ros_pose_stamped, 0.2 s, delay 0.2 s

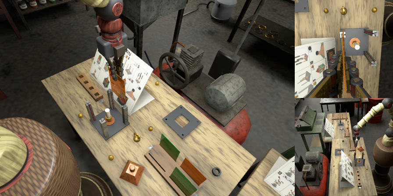R 485 -40 341, 0 -1 -100, -98 19 0, 2. Camera 139 -424 863, 51 34 -79, 61 -79 6
pose: {position: {x: 0.4853, y: -0.0399, z: 0.3412}, orientation: {x: 0.638, y: -0.770, z: 0.003, w: 0.002}}
gripper: {position: 0.0022}

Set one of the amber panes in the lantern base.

pose: {position: {x: 0.4929, y: -0.0159, z: 0.3129}, orientation: {x: 0.638, y: -0.770, z: 0.000, w: -0.004}}
gripper: {position: 0.0000}
